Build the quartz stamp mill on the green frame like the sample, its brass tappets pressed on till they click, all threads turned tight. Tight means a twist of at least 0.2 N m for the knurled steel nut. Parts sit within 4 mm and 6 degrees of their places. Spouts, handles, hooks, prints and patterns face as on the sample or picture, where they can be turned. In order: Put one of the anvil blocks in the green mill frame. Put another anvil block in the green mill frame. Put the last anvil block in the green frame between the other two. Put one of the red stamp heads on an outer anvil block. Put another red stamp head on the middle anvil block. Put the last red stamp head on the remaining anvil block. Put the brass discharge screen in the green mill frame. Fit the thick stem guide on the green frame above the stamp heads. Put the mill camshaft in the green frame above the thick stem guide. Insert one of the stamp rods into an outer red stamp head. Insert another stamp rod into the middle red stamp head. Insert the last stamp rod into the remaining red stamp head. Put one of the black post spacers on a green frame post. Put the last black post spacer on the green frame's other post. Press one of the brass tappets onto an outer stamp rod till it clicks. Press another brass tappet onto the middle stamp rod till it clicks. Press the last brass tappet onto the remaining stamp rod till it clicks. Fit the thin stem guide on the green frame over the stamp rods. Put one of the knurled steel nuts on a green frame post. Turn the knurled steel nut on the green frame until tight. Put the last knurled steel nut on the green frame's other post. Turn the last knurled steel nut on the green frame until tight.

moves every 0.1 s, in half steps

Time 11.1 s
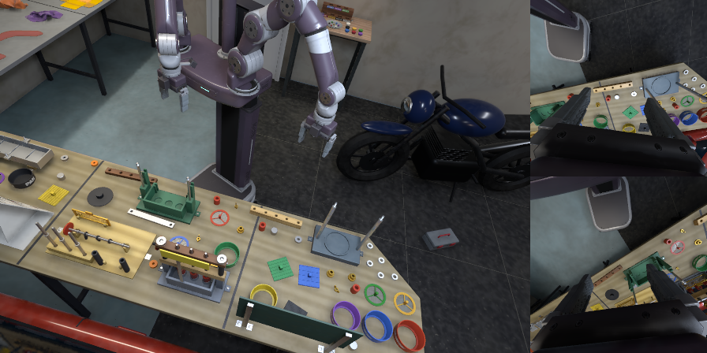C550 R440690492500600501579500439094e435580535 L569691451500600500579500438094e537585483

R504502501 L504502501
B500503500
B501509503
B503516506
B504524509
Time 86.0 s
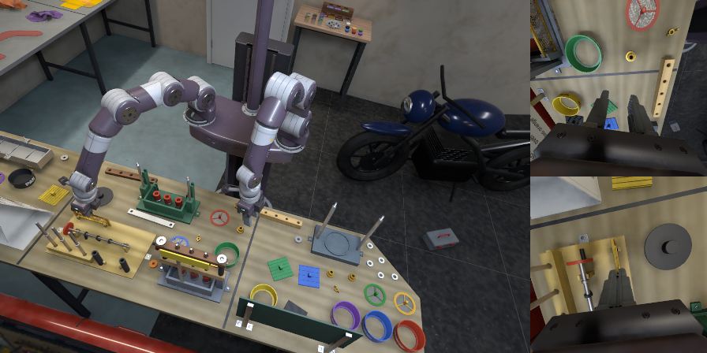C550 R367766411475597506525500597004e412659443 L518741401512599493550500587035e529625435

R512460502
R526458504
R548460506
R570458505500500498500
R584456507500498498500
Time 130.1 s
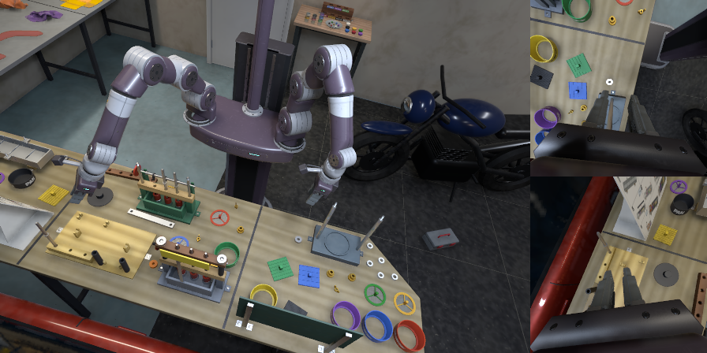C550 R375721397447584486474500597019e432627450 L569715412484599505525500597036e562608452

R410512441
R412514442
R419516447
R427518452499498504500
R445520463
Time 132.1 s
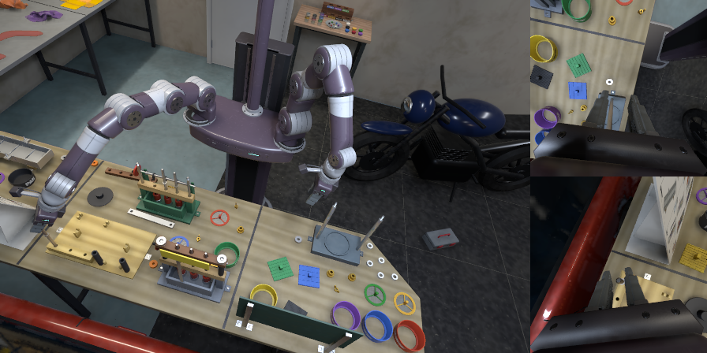C550 R347739378445582485474500596010e415659437 L569715412484599505525499597036e562608452

hold
hold
R502498500
R502478500
R502456502
R507448507
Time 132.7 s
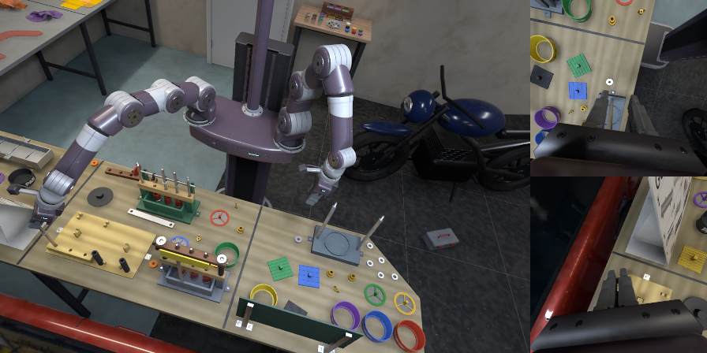C550 R347734378445582485474500596008e416656438 L569715412484599505525499597036e562608452

R514452512498504500500
R534458528500508498500
R554462545500510498500
R570464560500512498500
R580466571503514496500
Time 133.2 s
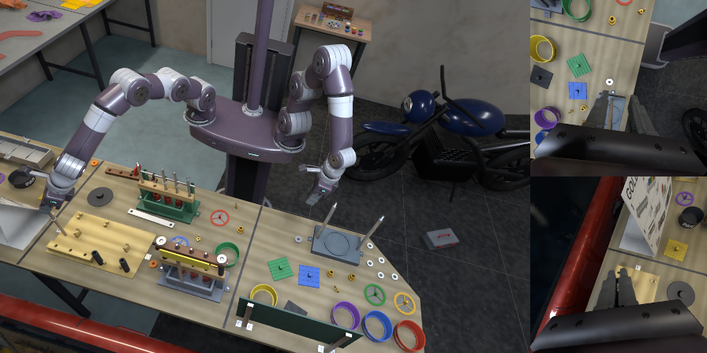C550 R358722387444582488480501598008e423638444 L569715412484599505525499597036e562608452

R583470574502516498500
R583472574502516500500
R584476570502514500500
R586480570502510500500
R586482568502508500500
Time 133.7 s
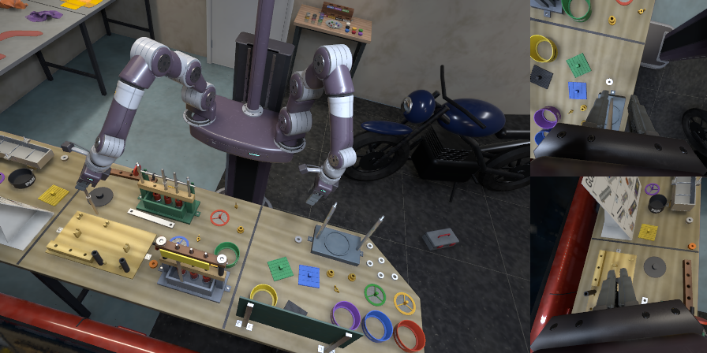C550 R381714406443582495492501600008e438621455 L569715412484599505525499597036e562608452

R588480569500506500500
R588482571500504500500
R588484571502506498500
R586484568502506498500
R585486566
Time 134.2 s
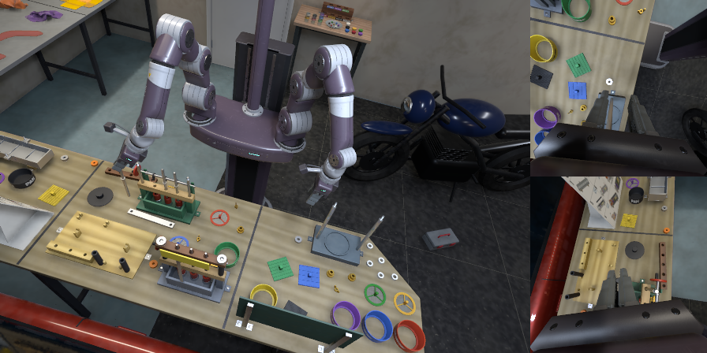C550 R405708425442581497496501600008e452610471 L569715412484599505525499597036e562608452

R583490566500504498500
R572494560502506498500
R554502545
R534510528
R516510515500502498500
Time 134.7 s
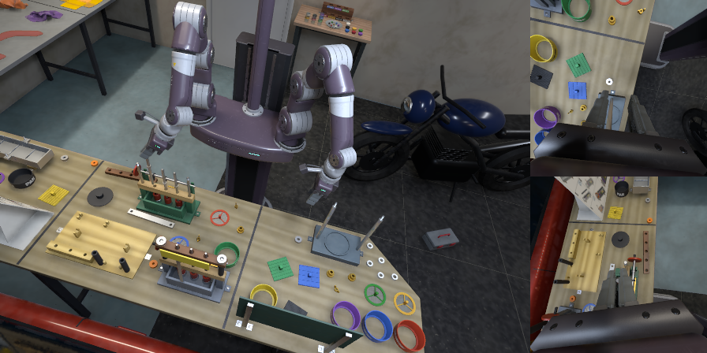C550 R422707438442582499499500600008e459607482 L569715412484599505525499597036e562608452

hold
hold
hold
R498510500
R498520500500500502500
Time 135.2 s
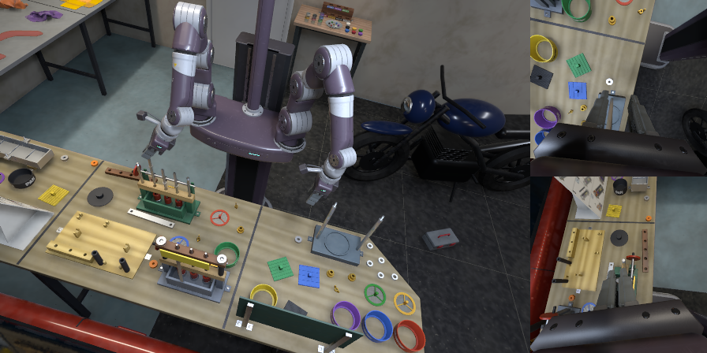C550 R422708438443582500499500600008e459607481 L569715412484599505525499597036e562608452

R498526500
R500528500
R500538502
R500550502
R500550502
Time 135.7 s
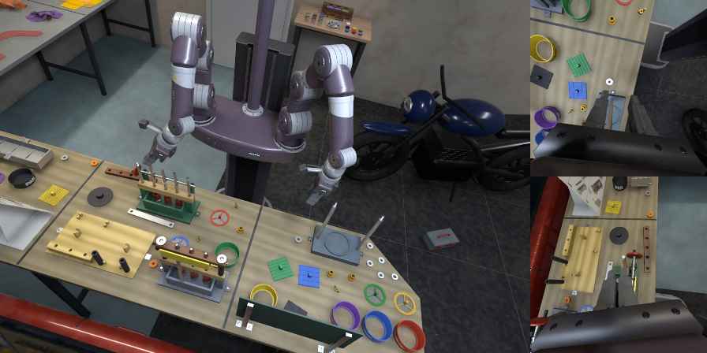C550 R422718438442581499500500600008e459611473 L569715412484599505525499597036e562608452

R500546502
R500536502500500498500
R500526502
R500520502
R497526504e496508477 Le499502504
